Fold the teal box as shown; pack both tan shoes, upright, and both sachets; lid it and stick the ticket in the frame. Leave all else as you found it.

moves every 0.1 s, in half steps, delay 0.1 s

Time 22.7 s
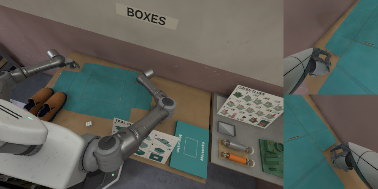C563 R524757404508596474482527595000t527585602i531619631m505543571r489541564e549671313 L361757431484596478454473416000t527416603i531381631m506457569r489459564e312680347

R488496500496500475500e475494528 L513496496504500525500
R488504500499500484500 L513504496503500515500
R492512499 L509510498
R496510497 L503508496
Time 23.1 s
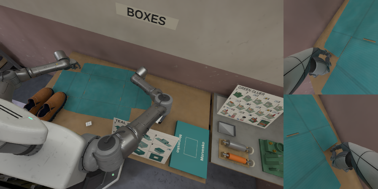C563 R522757405524593472488532594000t527585602i531619631m505543571r489541564e545671318 L363757430468593480459468414000t527416603i531381631m506457569r489459564e316681350

hold
L501500496
hold
Ri501501500
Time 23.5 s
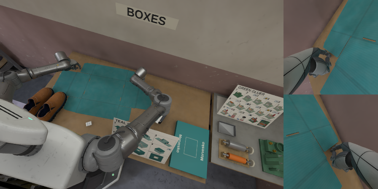C563 R522758405525593472488531594000t527585602i530618631m505543571r489541564e545671318 L364758430468593481459468414000t527416603i531381631m506457569r489459564e317682350

R499500496 L502500498
R494500497i502501500 L505500497i501500501
R488502498i502501499 L511500496i501500501
R484502499 L515502495
R484502499 L517502495498502502500i502499499
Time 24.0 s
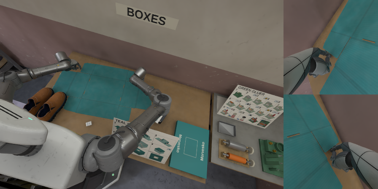C563 R520758405525593472488531594000t527585602i530619631m505543571r489541564e544672318 L365758430469593481459469414000t527416603i530382632m506457569r489459564e317682350

R486502499 L515502495i502499499
R490502500
Ri505502499
R494502497
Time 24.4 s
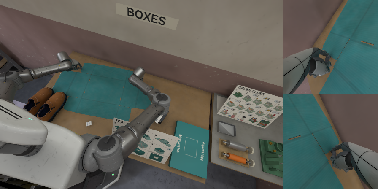C563 R518758405525593472489531594000t527585602i528617632m505543571r489541564e543672319 L367758430468593481460468414000t527416603i527383632m506457569r489459564e318683350

Ri506503499 Li505497499
Li506497499
Ri507503499
R496502497497496504500i508504498 L505502497498502498500i507497498
R501508496499496516500 L500506498495502485500i508497498
R505512495502496531500i509504498 L494512499493502470500i508496498
R507514493505496538500 L492512497492504464500i509495498e482498489
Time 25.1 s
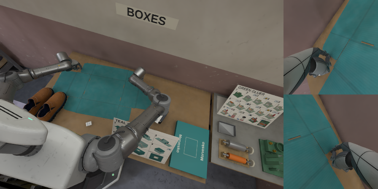C563 R519758405521594473488530594000t527585602i528616632m505543571r489541564e544672318 L367758430472594480459470414000t527416603i527384632m506457569r489459564e318683350

R505514495505496540500i510504498 L492512497490504464500i509495498e485498491
R503512496503496539500i511505498 L494512499491504462500i510495498e491502492
R503510496503496539500 L496512497493504462500i511495497
R501510496505496538500i511506498 L498510498493504462500i511495497
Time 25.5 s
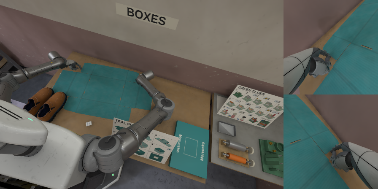C563 R521761405491597477480521596000t527585602i529617632m505543571r489541564e549675311 L365761430501597476451479415000t527416603i528383632m506457569r489459564e312683345

R499508496505496538500i511506497 L501506496493504462500i512495497
R497504495505496540500i511506497 L503504496493504462500i512495497
R494502497505496540500i512509495 L505502497493504462500
R492502497507496538500i512506496 L505502495493504462500i512494497
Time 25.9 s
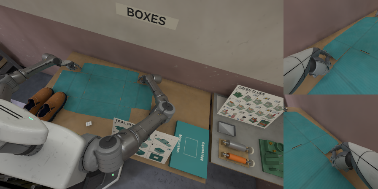C563 R522763405465592481476510597000t527585602i530616633m505543571r489541564e548681309 L364763430527592472447490416000t527416603i530383631m506457569r489459564e312687344

R491502496508494536500 L507502495495506462500
R488500498504494525500i511506496 L511500494496506475500
Ri511506496 Li511494497
Ri510506496
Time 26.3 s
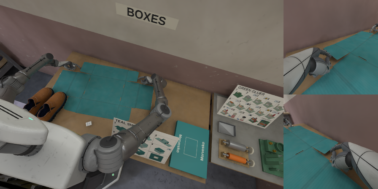C563 R522763405447584485476502597000t527585602i532617631m505543571r489541564e544686309 L363763431546583469447498415000t527416603i532383631m506457569r489459564e316690344

Ri510507496 Li510493496
Ri509506497
Ri509506497 Li510493496
R484496497i508505498 L515498495
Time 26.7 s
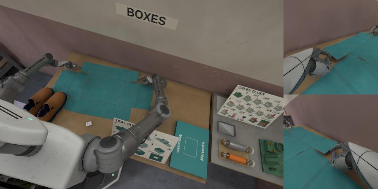C563 R522763405447583485476502597000t527585602i532618631m505543571r489541564e544686309 L363763430546583469447498415000t527416603i532382631m506457569r489459564e316690344

R482490499501494506500 L518490493499508494500
R480482498502494511500i508506497 L521480494498508489500
R476474500e494490513 L526476493i509493497
R474470499e502484513 L528472491
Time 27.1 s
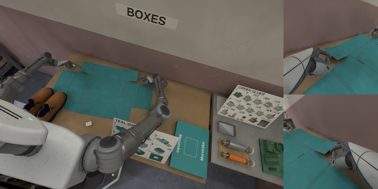C563 R521760405443581487476499597000t527585602i532618631m505543571r489541564e545686309 L364760430550581469447501415000t527416603i533382631m506457569r489459564e316690344

R473472501500492502500 L528474491i508492496
R480480500i507506497 L521482494i507492496
R500492498497492495500 L500496498499506506500i506495497
R521508496496494491500i504503499 L479510502498506510500i501494497
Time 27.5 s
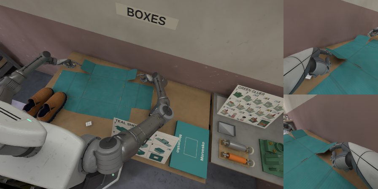C563 R519754405442581487475498597000t527585602i537622629m505543571r489541564e548684307 L366754430550581469446502416000t527416603i539378630m506457569r489459564e313688343

R530530493496496487500i498500500 L471532505499504514500i498499499
R524544492497498485500i493496503 L475544502501502514500i493504502
R509538494499500486500i492495503 L491538496503502515500i492507503
R499522496500500488500i495496502 L501524496503500515500e510498510
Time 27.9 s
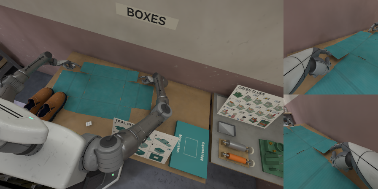C563 R525762404450585483473503596000t527585602i535622630m505543571r489541564e546684309 L361762431542585468444497417000t527416603i536377629m506457569r489459564e316689345

R495510495499498492500
Ri499499500 Li499501501
L501500496
R500498498
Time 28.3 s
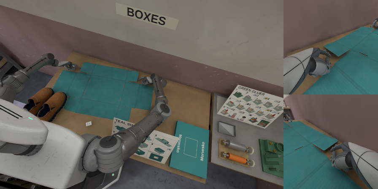C563 R524765404454587483473505596000t527585602i531619631m505543571r489541564e545685310 L361765431538587469445495417000t527416603i531381631m506457569r489459564e316688345

hold
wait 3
R501498496 L501496496
R503498496500502500500
hold
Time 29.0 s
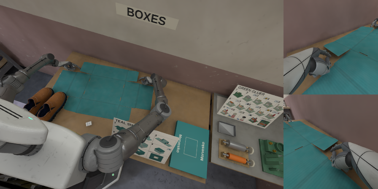C563 R525765404454587483473505596000t527585602i531619631m505543571r489541564e545685310 L361765430538587469445495417000t527416603i531381631m506457569r489459564e315688345

R499498496500500500500
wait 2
R498498498 L503498496
R496500499 L507498495
R490500500500500502500 L513500494500500498500
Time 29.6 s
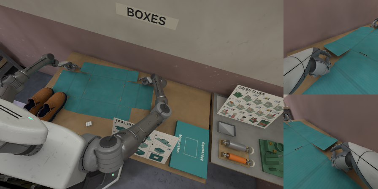C563 R524765404454587483473505596000t527585602i531619631m505543571r489541564e544685310 L361765430538587469445495417000t527416603i531381631m506457569r489459564e315689345

R482500501501500506500 L520500493499500494500
R475498502503500515500 L523498494497500485500
R475496502504500523500 L525496494496500477500
R473490501505500529500 L528488493495500471500
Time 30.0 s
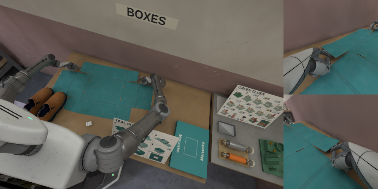C563 R521765405450585483473503596000t527585602i531619631m505543571r489541564e542687311 L365765430543585468444497417000t527416603i531381631m506457569r489459564e317690345

R471480501505500529500 L526480493495500471500
R471468501504500521500 L528470493498500479500i501500500
R469458500e515490495 L530460491
R465452500500500498500 L536452490500500500500
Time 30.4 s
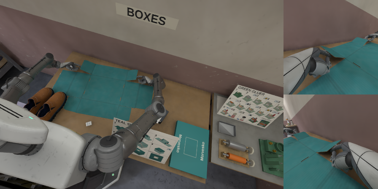C563 R514760407434573486473494596000t527585602i531618631m505543571r489541564e540689311 L373760429559574466445506417000t527416603i530382631m506457569r489459564e319693344

R459448503499500494500 L541450489501500506500
R450450505498500489500i501500500 L551452489502500513500i501499499e479472504
R440456507497498483500 L561456489503500519500e483464513
R427466509496498477500 L572466487504502523500e496466520
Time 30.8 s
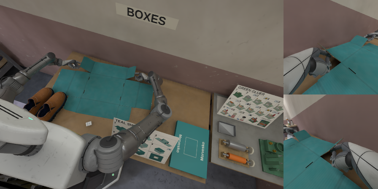C563 R506751408437576485473496596000t527585602i531618631m505543571r489541564e546684309 L381751427555577467445503417000t527416603i531382631m506457569r489459564e314689343

R421478510496500475500 L578478484506502523500i502498499e509474526
R419492510497500471500i502501499 L582492483506500525500i502499500
R419506510498500469500i502502499 L580506484507500530500i503499500
R425520509497500471500 L574520485507502530500
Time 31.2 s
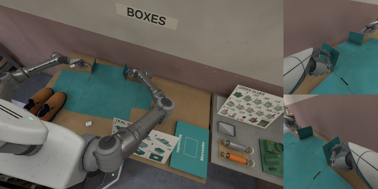C563 R488748410455588482473506596000t527585602i531618631m505543571r489541564e545671318 L398747424537588469445494417000t527416603i531381631m506457569r489459564e316682349

R437534509497498471500 L563534487505502529500
R452540505497498473500i501501500 L548540491505500527500
R465542504496500475500 L536540492506500523500
R477536502497500481500 L523536494505500517500i499500500
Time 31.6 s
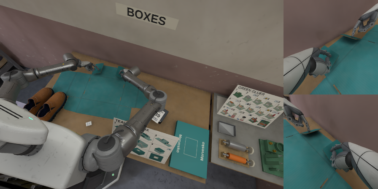C563 R477754412472594479474513596000t527585602i532619631m505543571r489541564e537672324 L409754423520594471446486417000t527416603i533381631m506457569r489459564e325685353

R488530500 L511532494
R496520497i500499500 L505520495
Ri499500500 L501514496i499500500
R503494496 L496494499
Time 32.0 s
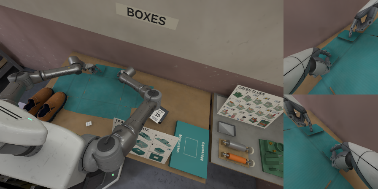C563 R474759412479596480476515596000t527585602i532620631m505543571r489541564e532675326 L412759422514596475448485416000t527416603i532380631m506457569r489459564e329688354

R511462496i499498501e513468504 L487462502
R523430496e528448501 L477430504i499502501
R537412488e538444495 L465412502
R539418487498500498500i499499500e534450492 L459420501499500504500
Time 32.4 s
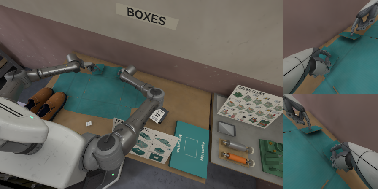C563 R477750412480596479476516596000t527585602i531619631m505543571r489541564e539667325 L409750423513596474448484416000t527416603i531381631m506457569r489459564e323681354

R539436489498500498500e525458494 L463434503
R536448494499500496500i500501500 L467448504499502504500i501499500
R536452494499500496500i501501500 L466452506499502506500
R544446492497500493500 L458446507499500508500
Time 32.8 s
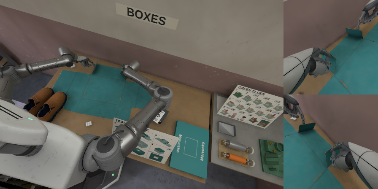C563 R485738411482596479477517596000t527585602i530618631m505543571r489541564e544660323 L401738424511596474448484416000t527416603i531382631m506457569r489459564e318675354

R557436488498500489500 L444436506500500510500
R547448488498500491500 L453448504501500508500
R522476492 L480474500501500504500
R504496499498498498500 L498496500500500502500
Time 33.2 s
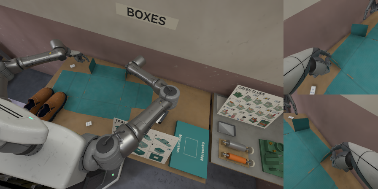C563 R495726409487597478478519596000t527585602i531619631m505543571r489541564e550651320 L391726425505597475449481416000t527416603i531381631m506457569r489459564e312666354

hold
R498500498500500500500
hold
hold
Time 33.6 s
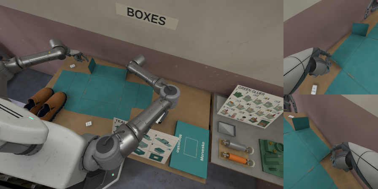C563 R496726409488597477477520595000t527585602i531619631m505543571r489541564e549651320 L391726426504597474449480416000t527416603i531381631m506457569r489459564e312666354

Lt498508509i497501501m500500501
Lt492535528i492503502m501499504r500500501
Lt486565534i490505503m501497507r500499504
R500498498 Lt485576523i491506502m501498506r500499505
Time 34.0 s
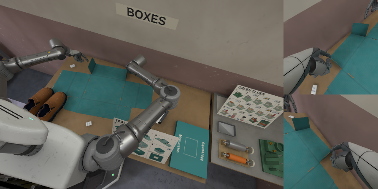C563 R495726409488597477477520595000t527585602i531619631m505543571r489541564e549651320 L391726426504597475449480416000t525424613i528382632m506457570r489459564e312666354

Lt489562505i492505501m500497507r500499505
Lt494538495r500498504
hold
Lt499507498
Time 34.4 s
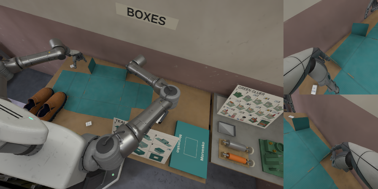C563 R496726409488597477477520595000t527585602i531619631m505543571r489541564e549651320 L391726426504597475449480416068t509506634i517392635m506453579r489457570e312666354

hold
Rt498492510i497499501
Rt492468527i492497502m501501502r500500501
Rt487437533i490495503m501502505r500501504
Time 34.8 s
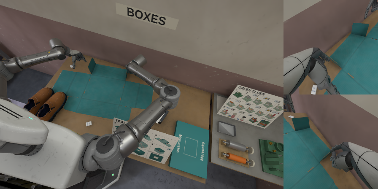C563 R496726409488597477477520595000t526582607i530618632m505543570r489541564e549651320 L391726426504597474449480416072t509510633i516392635m506453580r489457571e312666354

Rt485422523i490494502m501503509r500501505
Rt489435506i492496501r500501505
Rt494461497m500502505r500502504
Rt498482496r500502503
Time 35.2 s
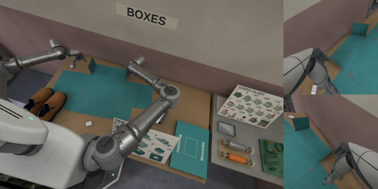C563 R496726409488597477477520595062t510502636i518613634m506546579r489542569e549651320 L391726426504597475449480416072t509510633i516392635m506453580r489457571e312666354

hold
hold
Rt500499500
hold
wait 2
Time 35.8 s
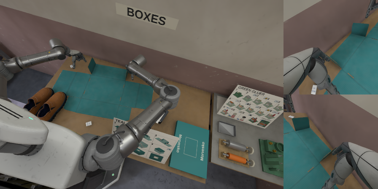C563 R496726409488597477477520595074t509490633i516613634m506547580r489544571e549651320 L391726426504597475449480416072t509510633i516392635m506453580r489457571e312666354

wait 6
R499480504503492496500t501505501i500492502 L504480503506508503500t501495501i500501500
R496466511507484493500t501508501i500489502 L509466508511518504500t502491501i500504500
R493476517512478492500t502511501i500487501 L512474512515524505500t502489501i500506500
R492496521514472490500t502511500i500489500e480496521 L514492515519528506500t502489500i500505499
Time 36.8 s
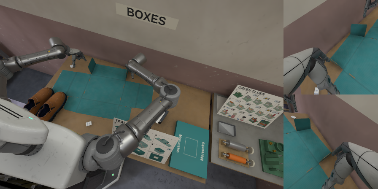C563 R495722411492597479472518594066t509494634i516606636m506547580r489544571e549649321 L391722427501598478444483419065t509506634i517396637m506453580r489457571e313664355

R492504523514470488500t502510500i500490500 L514504515519530506500t502490500
R492504523514470488500t502509500i500490500 L514506515519530506500t502490500e516500511
R492504523514470488500t502509500i500490500 L514504515521530506500t502490500i500503499
R492504521514472488500t502510500i500490500 L514502515521532506500t502490500i500507499
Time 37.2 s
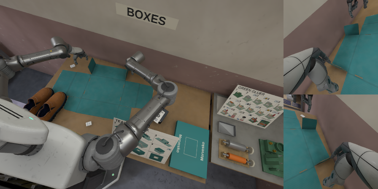C563 R494723417505599490451511586044t512508634i516590636m506547580r489544571e544648325 L394723432493600495426491433047t512491634i517402636m506453580r489457571e315664357

R492504519514472488500t502510500i500490500 L514504513519530506500t502490500i500510500
R492504521514470488500t502509500i500489500 L514504515519530506500t502491500i500510500
R492506521514470490500t501508500i500489500 L514504515519530506500t501492500i499511500
R492506521514470490500t501507500i500494500 L512504514519530508500t501493500i499511500
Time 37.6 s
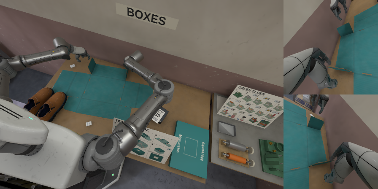C563 R493724422514599501435508576028t513519634i517580636m506547580r489544571e542649327 L397724436489599510414496449032t513481634i517412636m506453580r489457571e317664358

R494504521514470488500t501508500i499494499 L512504514521530508500t501494500i500511500
R492504521514472488500t500502500 L514504515521530506500t501493500i500511500
R492506521514472488500t500509498i501486497m500500499r500500499 L512504512519530506500t500498499i501506499
R494506519514470488500t500501500i500499500m501500500r500499500 L512504512519530506500t501484496i502519495m500500498r500500498
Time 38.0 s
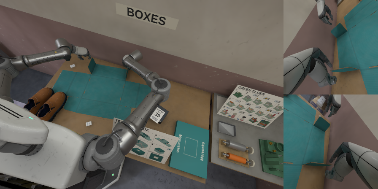C563 R491726429520596517419507558016t515527634i516571635m507547580r489544571e537652330 L399725441488595530404497473016t515472634i516426636m506453580r489457571e320665359

R494506519514470490500t501503500i500501500m500500501r500499500 L512504514519532506500t500501500i500503500m500500501r500500501
R495508517514472490500t500503500i500499500m500500501r500500501 L512506514519532506500t500500501r500500501
R495516515514474490500t501519495i503481494m500500497r500501498 L510506514521530506500t499496500i500503500m500500501r500500501
R497524514512478492500t500501501i500501501m500500499r500501500e473518513 L508508512519528506500t502477492i504523491m500500497r500500497
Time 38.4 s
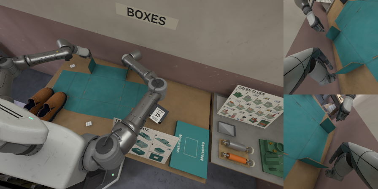C563 R490728434522593530409509541011t515530634i517568635m507547581r489543571e534654332 L402726445493590544400495494009t516468633i517433635m506453580r489457571e321665360

R497540508507488495500t499497501i499507502 L508512512517528505500t500501500i500498500m501500500r500500499
R498552502 L508520512517526505500m500500501r500500501
R498560498m500500501 L507538505i497486504r500500502
R501556496 L504554503504504501500t499505502
